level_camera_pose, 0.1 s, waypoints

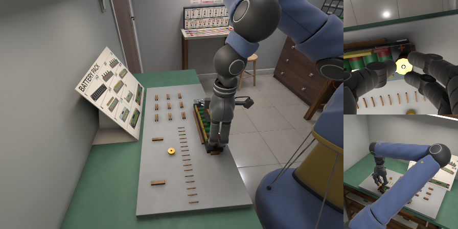R 130 423 381, -1 100 0, -14 0 -99, 12, tips 0 -17 176, 15 19 178, -15 16 177. Base. Camera 1332, -3 64 77, 100 5 0
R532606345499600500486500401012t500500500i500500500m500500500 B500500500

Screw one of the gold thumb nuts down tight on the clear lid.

R533606345500600501434500425001t500510496i500494497m500493497
